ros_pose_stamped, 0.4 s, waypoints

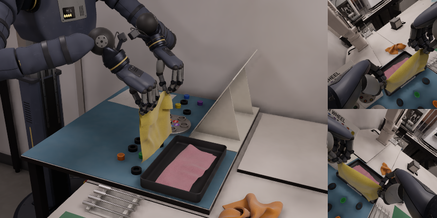R 561 -166 238, -4 13 -99, 95 32 0, 1, tips 17 41 123, 21 65 125, 4 47 126, -12 51 122, -28 53 109. L 532 -4 234, 0 -14 -99, -100 -5 0, 0, tips 16 -41 122, 20 -56 124, 4 -55 124, -13 -53 122, -28 -54 109. Base. Camera 1140 -940 670, -50 76 -41, 83 56 2
right_pose: {position: {x: 0.5614, y: -0.1660, z: 0.2384}, orientation: {x: -0.583, y: -0.809, z: -0.040, w: 0.055}}
right_gripper: {position: 0.0008}
right_thumb: {thumb_x: 0.0170, thumb_y: 0.0406, thumb_z: 0.1225}
right_index: {index_x: 0.0209, index_y: 0.0654, index_z: 0.1245}
right_middle: {middle_x: 0.0040, middle_y: 0.0473, middle_z: 0.1258}
right_ring: {ring_x: -0.0125, ring_y: 0.0508, ring_z: 0.1218}
right_little: {little_x: -0.0276, little_y: 0.0526, little_z: 0.1088}
left_pose: {position: {x: 0.5315, y: -0.0043, z: 0.2343}, orientation: {x: 0.722, y: -0.688, z: 0.050, w: 0.049}}
left_gripper: {position: 0.0000}
left_thumb: {thumb_x: 0.0158, thumb_y: -0.0414, thumb_z: 0.1221}
left_index: {index_x: 0.0204, index_y: -0.0555, index_z: 0.1241}
left_middle: {middle_x: 0.0038, middle_y: -0.0550, middle_z: 0.1239}
left_ring: {ring_x: -0.0126, ring_y: -0.0528, ring_z: 0.1217}
left_little: {little_x: -0.0278, little_y: -0.0542, little_z: 0.1094}
base: {forward: 0.0000, left: 0.0000, turn_left: 0.000}

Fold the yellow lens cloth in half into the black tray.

right_pose: {position: {x: 0.5546, y: -0.1674, z: 0.2327}, orientation: {x: -0.583, y: -0.809, z: -0.040, w: 0.055}}
right_gripper: {position: 0.0000}
right_thumb: {thumb_x: 0.0157, thumb_y: 0.0446, thumb_z: 0.1211}
right_index: {index_x: 0.0210, index_y: 0.0658, index_z: 0.1238}
right_middle: {middle_x: 0.0044, middle_y: 0.0435, middle_z: 0.1238}
right_ring: {ring_x: -0.0125, ring_y: 0.0507, ring_z: 0.1218}
right_little: {little_x: -0.0275, little_y: 0.0526, little_z: 0.1088}
left_pose: {position: {x: 0.5241, y: -0.0064, z: 0.2275}, orientation: {x: 0.722, y: -0.688, z: 0.050, w: 0.050}}
left_gripper: {position: 0.0005}
left_thumb: {thumb_x: 0.0162, thumb_y: -0.0443, thumb_z: 0.1211}
left_index: {index_x: 0.0203, index_y: -0.0530, index_z: 0.1233}
left_middle: {middle_x: 0.0038, middle_y: -0.0548, middle_z: 0.1239}
left_ring: {ring_x: -0.0126, ring_y: -0.0527, ring_z: 0.1217}
left_little: {little_x: -0.0277, little_y: -0.0541, little_z: 0.1094}
base: {forward: 0.0002, left: 0.0000, turn_left: 0.000}
